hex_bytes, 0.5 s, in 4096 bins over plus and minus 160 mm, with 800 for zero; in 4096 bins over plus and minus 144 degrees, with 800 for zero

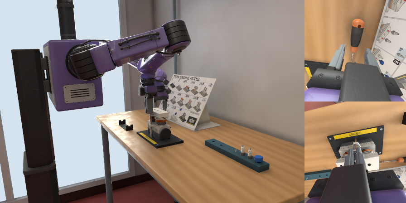R -26 271 1156, 0 100 0, -42 0 91, 8. L 32 346 1447, -1 100 0, 92 0 40, 52. Base. Camera 416, -1 19 98, 100 4 0

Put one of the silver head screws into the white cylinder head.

80E7FE85B800800800FFF800800800800800800730800800800
